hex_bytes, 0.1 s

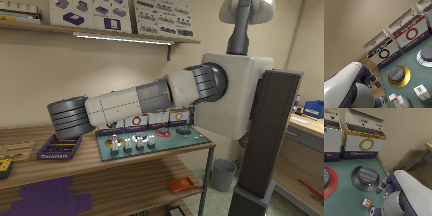R 207 490 1112, -16 98 6, 35 0 93, 17, tips 15 24 125, 15 70 126, 6 44 74, -10 40 66, -21 39 60. L -225 404 875, -6 99 12, 47 13 -87, 11, tips 15 -28 124, 15 -65 125, 6 -43 74, -10 -40 67, -21 -39 59. Camera 564, 2 31 95, 100 -7 0

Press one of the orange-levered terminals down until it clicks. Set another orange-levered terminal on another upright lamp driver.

800800800800800800D1E800800800800800800800800800800800800800800800800800800800800800E2B800800800800800800800800800800800800800800800
